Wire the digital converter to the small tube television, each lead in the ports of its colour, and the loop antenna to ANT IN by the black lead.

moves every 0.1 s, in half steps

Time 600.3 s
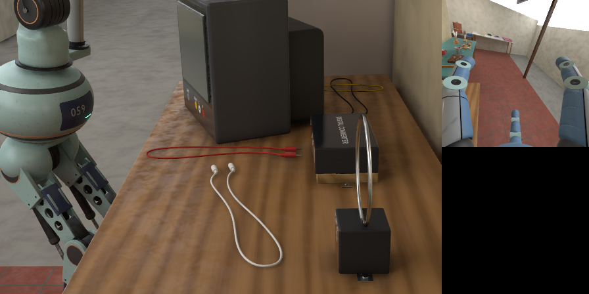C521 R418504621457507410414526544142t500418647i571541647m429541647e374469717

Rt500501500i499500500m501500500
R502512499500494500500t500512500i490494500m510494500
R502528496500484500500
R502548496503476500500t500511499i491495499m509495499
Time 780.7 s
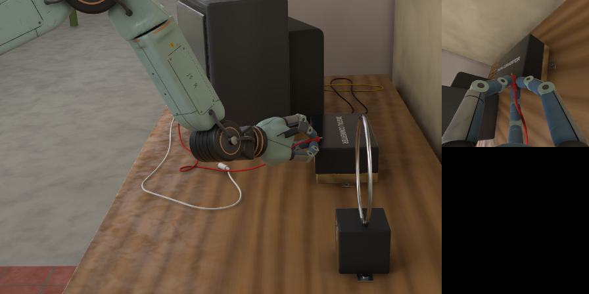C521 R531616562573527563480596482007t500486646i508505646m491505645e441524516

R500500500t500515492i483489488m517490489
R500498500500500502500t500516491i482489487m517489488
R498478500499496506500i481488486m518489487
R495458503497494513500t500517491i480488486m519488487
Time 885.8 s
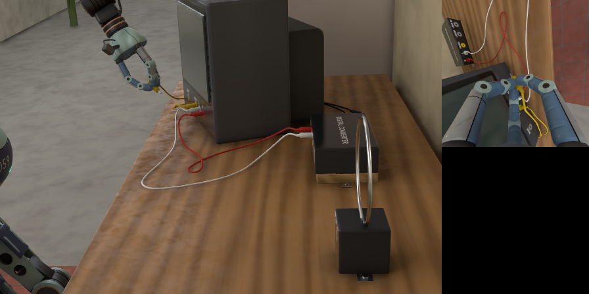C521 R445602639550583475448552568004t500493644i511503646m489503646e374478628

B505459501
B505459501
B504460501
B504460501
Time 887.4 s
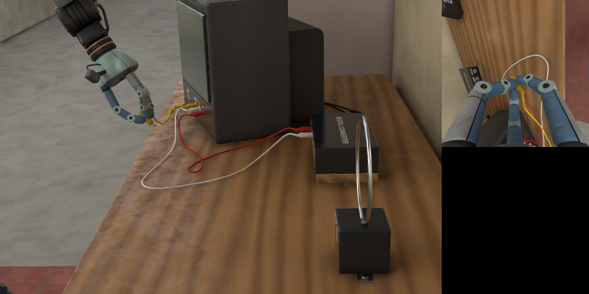C521 R447602577550583475447552567004t500493644i511503646m489503646e376478565

B503474500
B503475500
B502477500
B502479501
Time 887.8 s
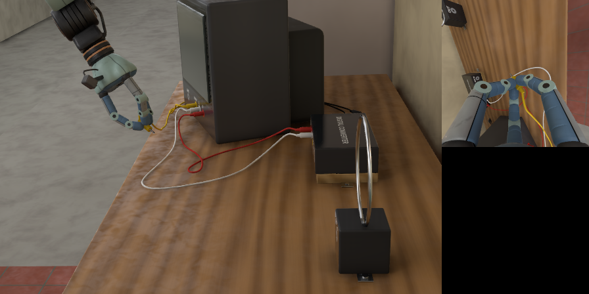C521 R448602566550583475447552567004t500493644i511503646m489503646e376478554

B502481501
B502483501
B501485500
B501487500
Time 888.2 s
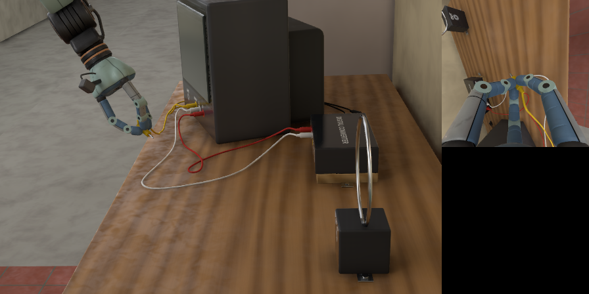C521 R448602559550583475447552567004t500493644i511503646m489503646e376478546

B501489500
B501491500
B501493500
B501495500
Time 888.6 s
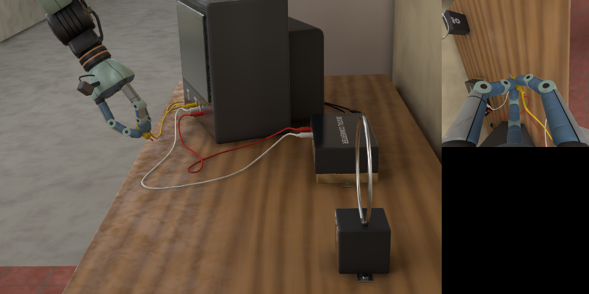C521 R448602556550583475447552567004t500493644i511503646m489503646e377478542

B500497500
hold
hold
hold
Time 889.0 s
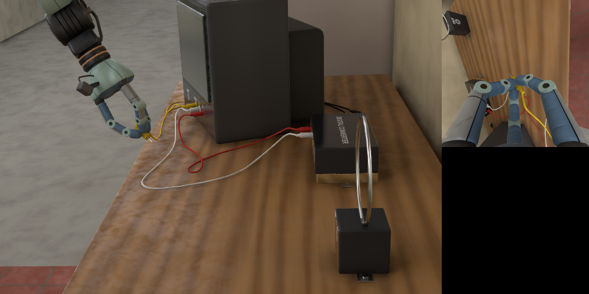C521 R448602555550583475447552567004t500493644i511503646m489503646e377478541

hold
hold
R523502501498492502500
R548504503497482503500
R572508502495474503500
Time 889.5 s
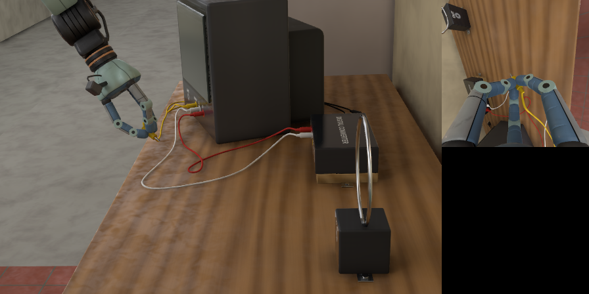C521 R453603556550583477442552563004t500493644i511503646m489503646e379479542

R586510501495466503500
R590510498495462503500
R585510495494462501500
R579508496494462499500
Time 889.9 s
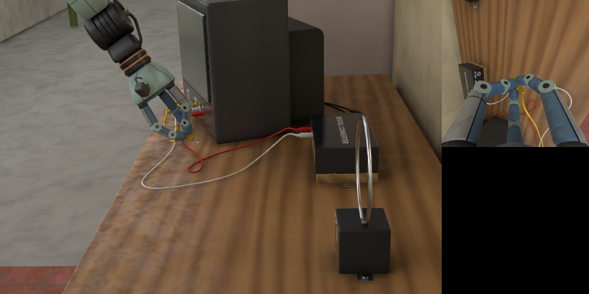C521 R471605556553584487427553544004t500493644i511503646m489503646e388485541

R575508497495462497500
R573508498497462497500
R574510500499462494500
R572510502498462492500
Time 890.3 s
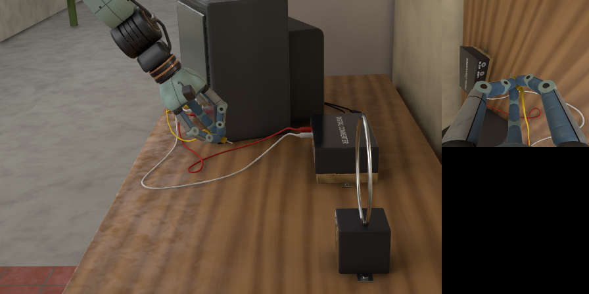C521 R487607556556583500419555520004t500493644i511503646m489503646e396490539

R572508502500460490500
R570506500502462489500
R567506497501464487500
R565504496501464485500
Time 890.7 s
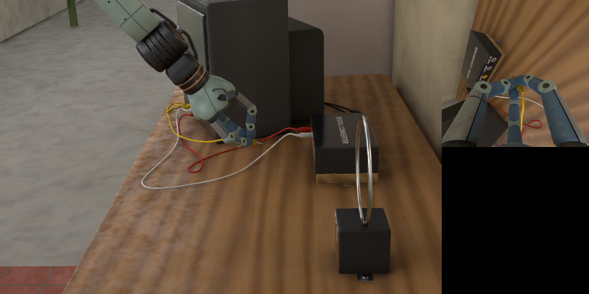C521 R502610557560579516421561497004t500493644i511503646m489503646e405498535

R563502496502464481500
R558502495504466481500
R554502494502466481500
R548504493501468479500
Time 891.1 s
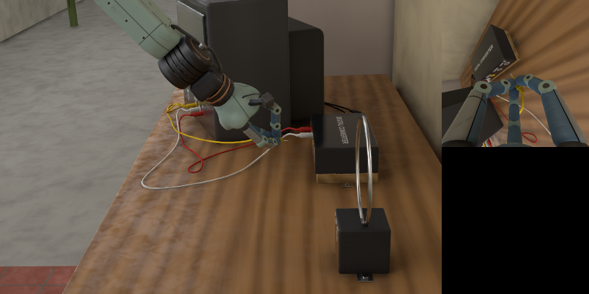C521 R514610556563570533433571478004t500493644i511503646m489503646e412506530

R542504495503468477500
R540506497505468476500
R539510501505470476500
R538516512504478483500
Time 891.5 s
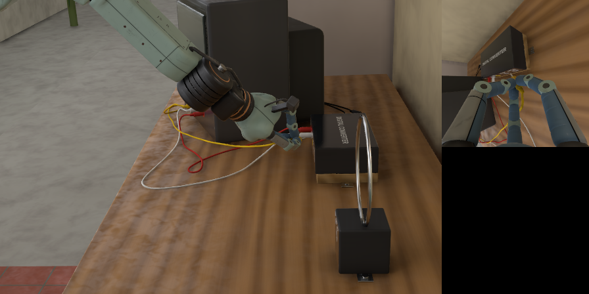C521 R523611556564559550452581466004t500493644i511503646m489503646e419516525

R533518517502486489500
R520512514501494494500
hold
hold
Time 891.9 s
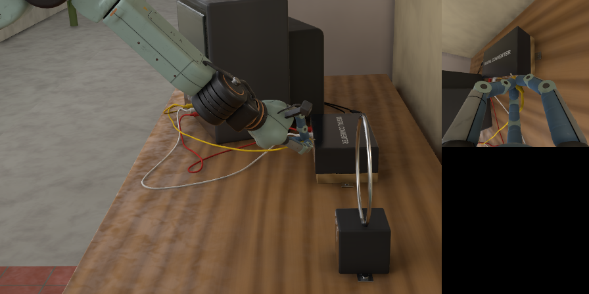C521 R528614559563555555458584464004t500493644i511503646m489503646e422522525

hold
hold
R512504509500498500500
R525506521502496500500
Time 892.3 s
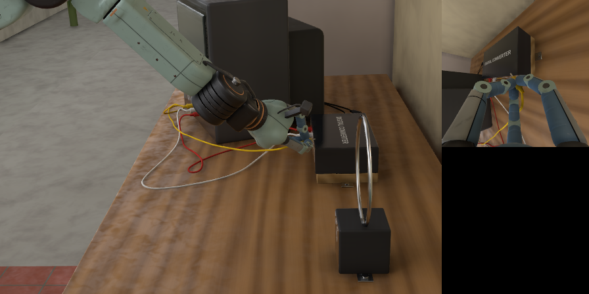C521 R528614560563555555459584464004t500493644i511503646m489503646e422523525

R530508524
R525508521500498498500
R518508514500498498500
R513510511
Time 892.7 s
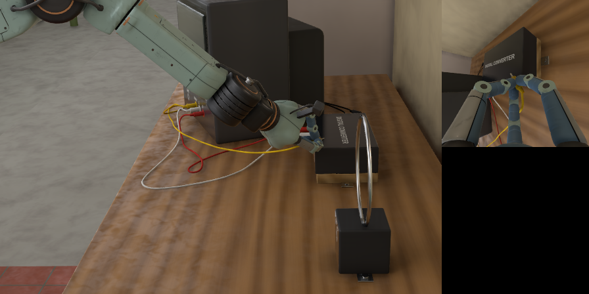C521 R534616564562554556460584464004t500493644i511503646m489503646e425530527

R508510506
R502508502
R500506500502500498500
R500508498505500495500
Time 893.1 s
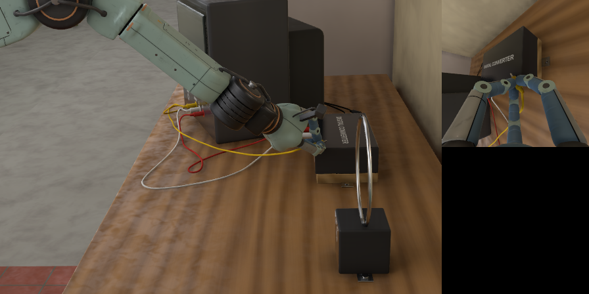C521 R535617565563554557460584464004t500493644i511503646m489503646e426532527

R498510498510502490500
R498510498513502487500
R498512498515502484500t500503498i490499495
R498514498514502482500
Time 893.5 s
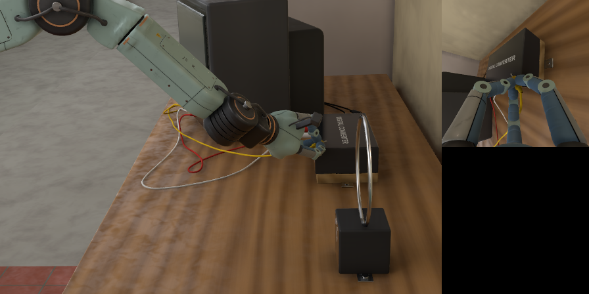C521 R535618565568542560469591473004t500492644i511501645m489502645e426535526

R498514498512502483500
R499514496511502487500t500503499i493500497m508499497
R500514498510502491500t500502499i497501499m503500499
R500514498507502494500t500499500i501501500m499501500
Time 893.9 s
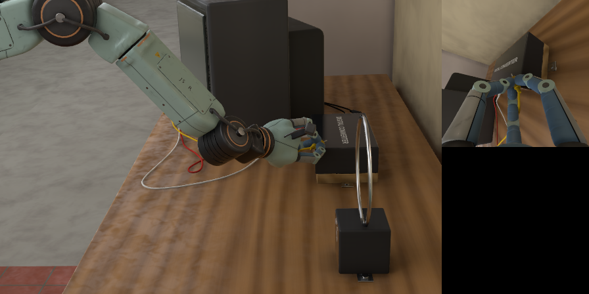C521 R534619565572529563478596481006t500491645i511500645m488500645e428539525

R500514498t500498499i503503500m498503500
R500514498t500499499m498504500
R500512500
R500510500
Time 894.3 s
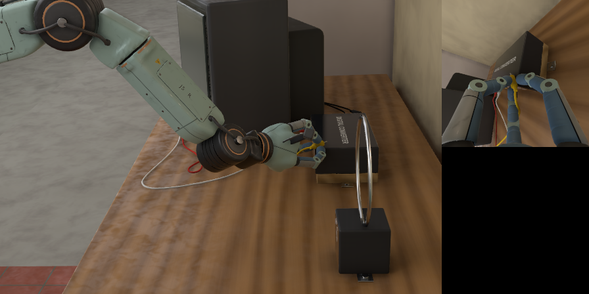C521 R534620564573527563480596483013t500485645i514503645m486502645e428541525

Rt500504498
Rt500505498m499502501
Rt500506497
Rt500507497
Rt500499501i496503502m504503502
Rt500498501m504502501
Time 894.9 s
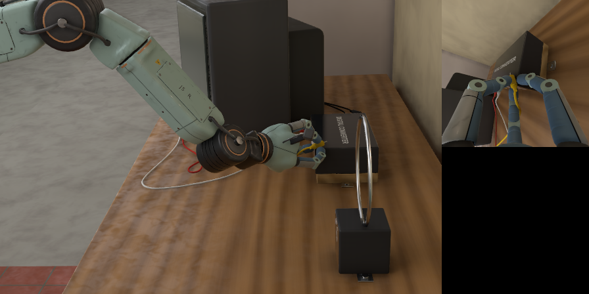C521 R534620564573527563480596483014t500484646i513505646m487505647e428541525

R500506500t500497501i496502501m505501500
Ri495499500m502501500
Rt500501500i499500500
Rt500505498i494497497m507498497
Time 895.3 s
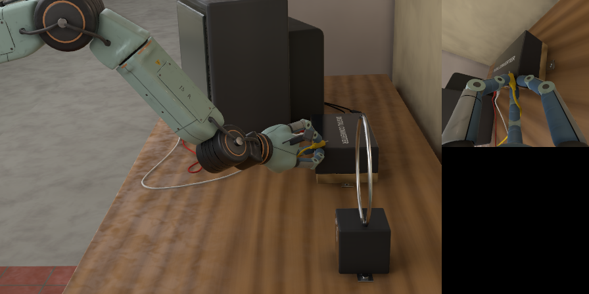C521 R534621564573527563479596483013t500481647i510505647m488505647e428541525

Rt500507498i492496496m509497496
Ri492496496
Rt500506498
Rm509497496
Rt500506497
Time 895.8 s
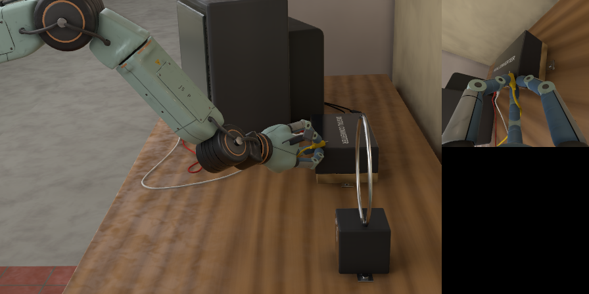C521 R534621564573527563479596482011t500482647i510505647m488504647e428540525

hold
hold
hold
hold
R502502502
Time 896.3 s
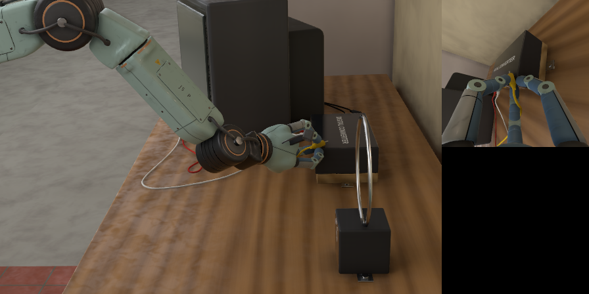C521 R534621564573527563479596482011t500482646i510505647m489504647e428540525

R502500500
R502498500
R502496500
R502494502
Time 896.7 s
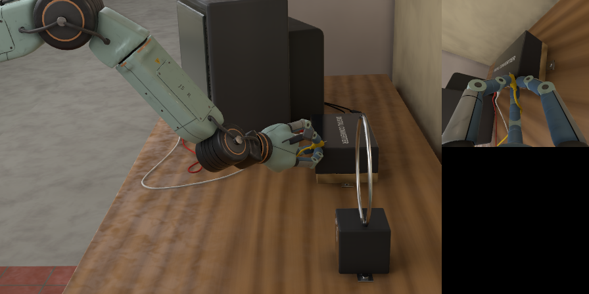C521 R534620564573528563479596482009t500484646i508505646m489505647e428540525

R502494502
R500494500
R500492500t500505499i493495496m508496496
R500492498t500506498i492495495m509495495
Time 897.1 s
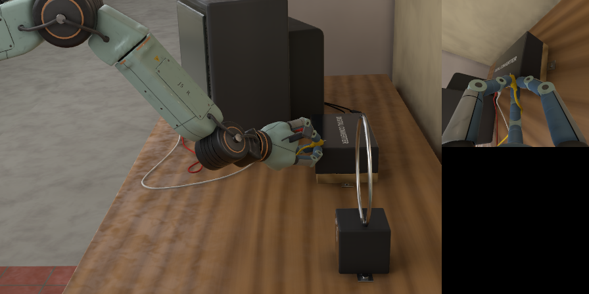C521 R533619564573528563479596482008t500485646i508505646m491505646e428539525

R497490497i491494494m510494494
R492488492t500508497i490493494m511494494
R487486489t500508496i489493493m512493493
R490490492t500509496i488492493
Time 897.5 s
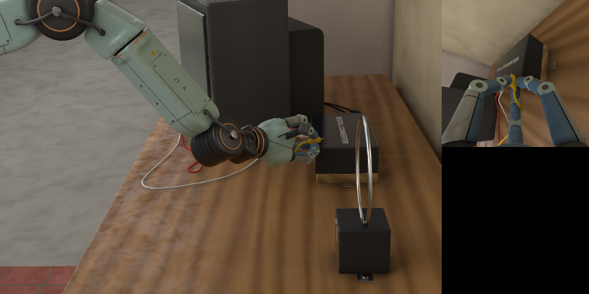C521 R532616562573527562479596482007t500485646i508505646m492505646e427536524

Rt500510495i487492492m513492492
Rt500511495i486491491m514492491
Rt500512494i485491490m515491490
hold
R495490497497498505500
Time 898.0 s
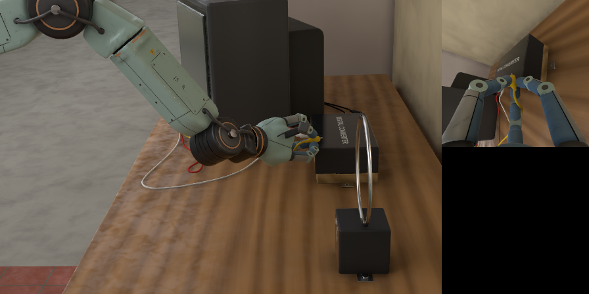C521 R531616562573527562479596482006t500485646i507505646m492505646e427535524

R488474494492496512500
R489468496488494519500
R492476500483494526500
R497486503480494529500
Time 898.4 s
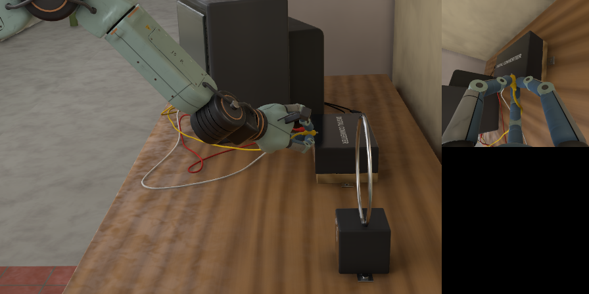C521 R529612562566542562467591474006t500485646i507505646m492505646e424527524

R499488504479494525500
R500492508481494523500
R497494513482494520500
R495498513482496520500
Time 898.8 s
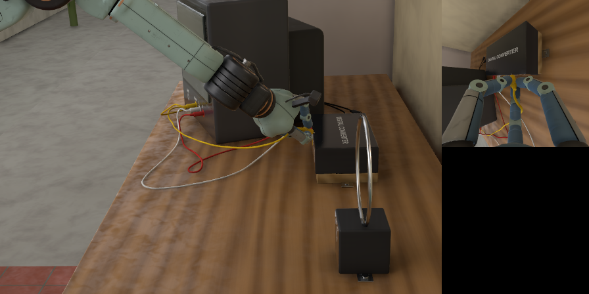C521 R528610563555561558454579460006t500485646i507505646m492505646e422523526

R493502516480500521500
R492504520479506517500
R490506527479512515500
R484506538483522508500
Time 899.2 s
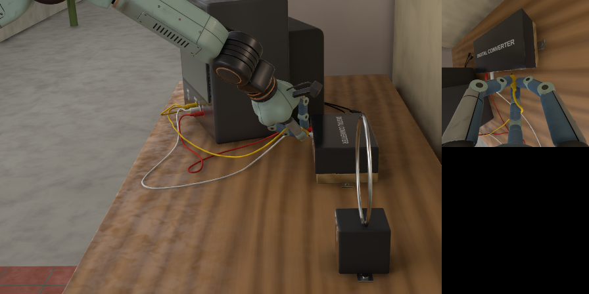C521 R527612567548575546443566451006t500485646i507505646m492505646e421521532

R481510550488532501500
R481514552494534491500
R484518547497534486500
R490518535499532486500
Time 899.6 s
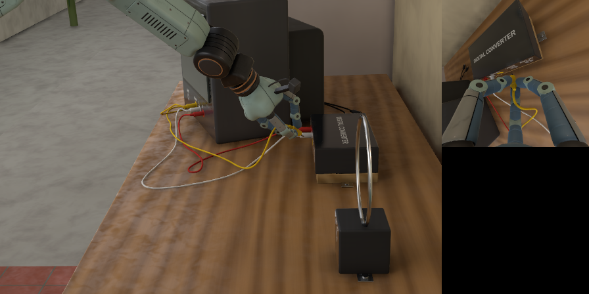C521 R523614577560575528435566462006t500485646i507505646m492505646e417516542

R493520524499526486500
R496520519501522485500
R499518521502522483500
R498518525503524477500
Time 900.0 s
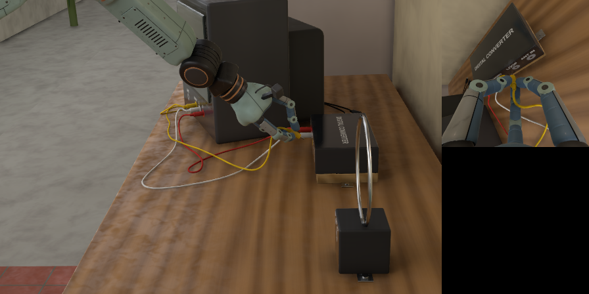C521 R523618581572567517437574475006t500485646i507505646m492505646e417518549

R498520527504526474500
R496518528504526472500
R496514528505524470500
R495512530507522468500
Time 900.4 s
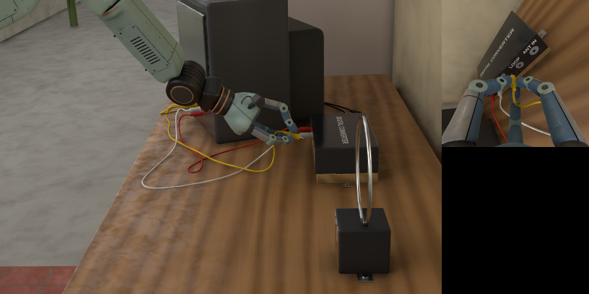C521 R523621587586551504450586488006t500485646i507505646m492505646e417524558

R491514531509518467500
R490518535511516467500
R497524531508512472500
R510532524506508480500
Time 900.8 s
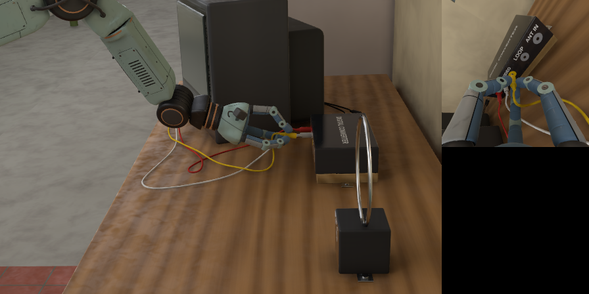C521 R521624594595530496470595499006t500485646i507505646m492505646e418536567

R514528517504504489500
R510516506
R502504502500500498500
hold
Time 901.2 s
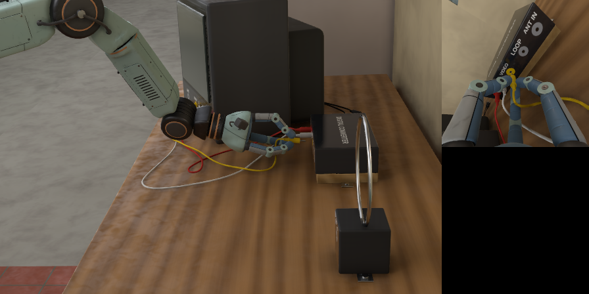C521 R523628596597525495475597502006t500485646i507505646m492505646e419543569

R500500500
hold
hold
R508502500501498496500
R516504500501496494500
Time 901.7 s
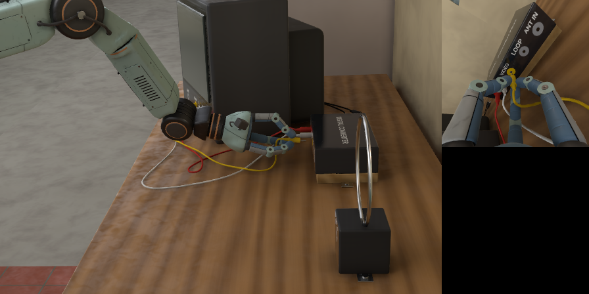C521 R524628596597524495476597502006t500485646i507505646m492505646e419544569

R516504500
R513502503500498498500
R509502504500500498500
R507502503
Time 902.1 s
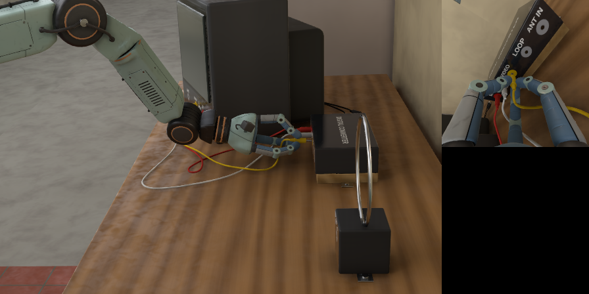C521 R527629596598522496478598501006t500485646i507505646m492505646e420547568

R504502501
R504500501
R504500499
R506500499
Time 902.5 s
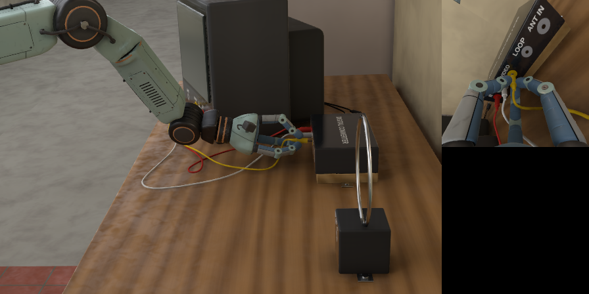C521 R528629597598522496478598501006t500485646i507505645m492505646e420548568

hold
hold
hold
R506500499508500500500t500517491i479487485m521488485
R510502500516500498500t500519489i477486482m524486482
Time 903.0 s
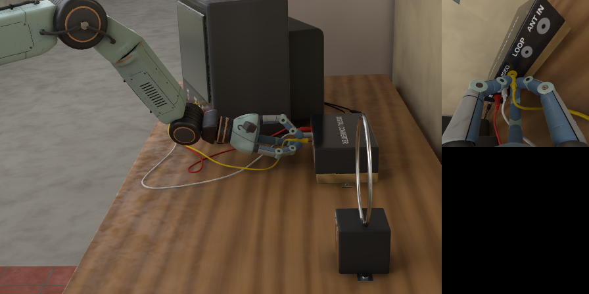C521 R528629597598522497478598503005t500485646i507505645m492505645e420548568

R512502499518500498500t500520489
R516502498516500498500i478485482
R518502498498500500500
R518500496480500502500
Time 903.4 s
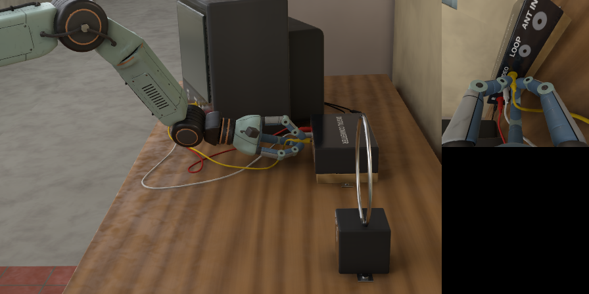C521 R530629597598521498479597510005t500486645i506505645m493505645e421550568

R522500497472500502500
R524500497472500502500
R526500496476500503500
R526500496484500502500
